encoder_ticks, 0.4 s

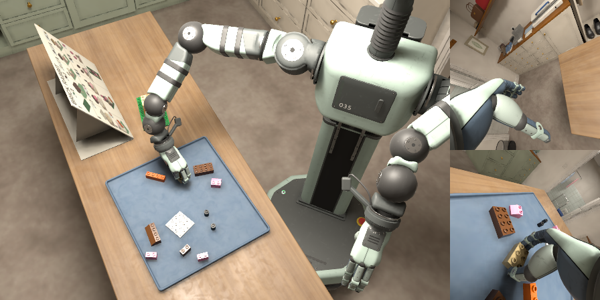R joints 53 88 92 84 38 -35 -151, 335 -466 28, -1 -1 -100, 45 89 -1, 45, tips 12 10 104, 20 68 105, 5 68 105, -8 34 55. L joints 152 4 31 94 32 -22 -2, 571 91 390, 0 0 -100, -100 0 0, 81, tips 13 10 103, 18 -89 104, 3 -89 105, -11 -90 102. Torso joints 793. Base. Camera 996 -12 1280, -53 -23 -82, -41 91 0
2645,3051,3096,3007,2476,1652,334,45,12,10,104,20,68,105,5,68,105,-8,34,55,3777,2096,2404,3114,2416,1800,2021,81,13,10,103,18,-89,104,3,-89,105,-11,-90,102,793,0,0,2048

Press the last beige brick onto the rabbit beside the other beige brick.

2664,3072,3105,3028,2504,1653,333,27,15,44,96,19,50,102,4,50,101,-8,34,51,3778,2097,2404,3115,2416,1800,2021,81,13,10,103,18,-89,104,3,-89,105,-11,-90,102,793,0,0,2048
